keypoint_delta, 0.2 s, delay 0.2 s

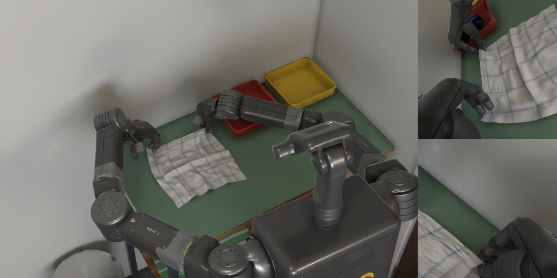R -17 1564 1388, -1 100 2, -54 -2 84, 0, tips 15 41 124, 24 50 126, 8 51 125, -10 42 57, -22 41 52. L -202 1522 1252, -8 100 0, -72 -5 -69, 46, tips 15 -17 124, 24 -78 125, 6 -78 125, -10 -40 66, -21 -39 59. Base. Camera 1588, -1 76 65, 100 1 0

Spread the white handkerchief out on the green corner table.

R500500500525501461476499539t499475500i499527499m498528499r500499507l500498505 L500500500503500503497500497t500501500i500501500m500501500r500500501l500500501 B500500500
